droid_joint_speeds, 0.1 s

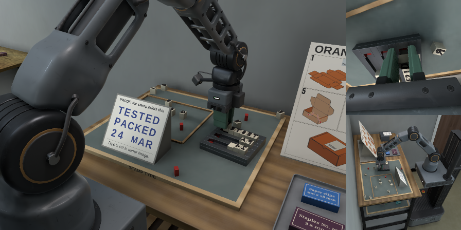R joints 11 41 92 -1 47 85, 552 -96 59, -1 -1 -100, 100 -9 -1, 19. Torso joints 513. Base. Camera -141 -353 469, 75 45 -47, 52 -86 0

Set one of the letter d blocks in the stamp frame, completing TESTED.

[0.00, 0.05, 0.02, 0.00, -0.08, 0.00, 0.86, 0.000, 0.000, 0.000, 0.00]
